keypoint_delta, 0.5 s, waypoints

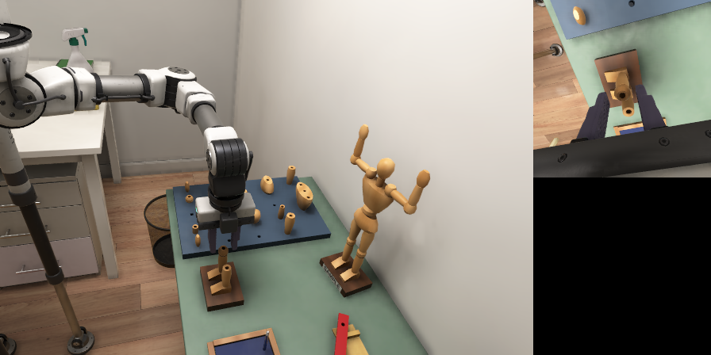R -28 576 542, 1 100 0, 96 -1 29, 35. Base. Camera 1457, 7 58 81, 99 -11 0

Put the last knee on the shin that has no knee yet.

R467469570500500500500500500
